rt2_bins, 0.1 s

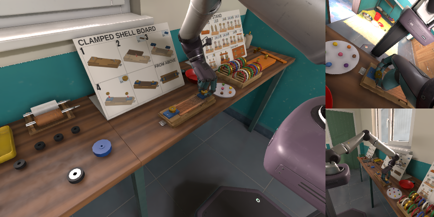R 470 -70 51, 1 -1 -100, -100 0 -1, 19, tips 11 29 124, 24 62 125, 6 65 125, -10 43 56, -22 42 51. Base. Camera 125 453 446, 59 -50 -64, -63 -77 2

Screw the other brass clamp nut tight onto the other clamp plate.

0 128 128 128 129 128 116 247 129 129 128 128 128 128 128 128 128 128 128 128 128 128 128 128 128 128
